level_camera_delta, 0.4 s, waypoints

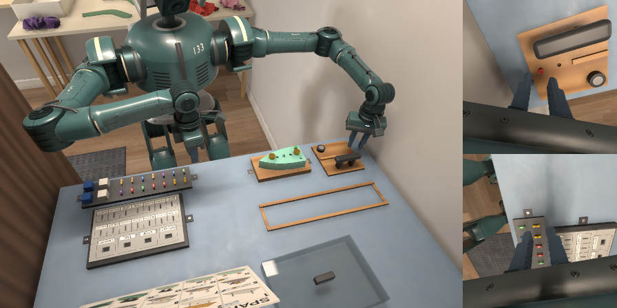R -113 592 527, -1 100 0, 35 1 -94, 23. L 433 680 656, 0 100 -1, -96 0 29, 24. Base. Camera 743, 0 74 67, 100 0 0

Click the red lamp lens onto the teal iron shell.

R500500500 L499540501501500499500 B500500500
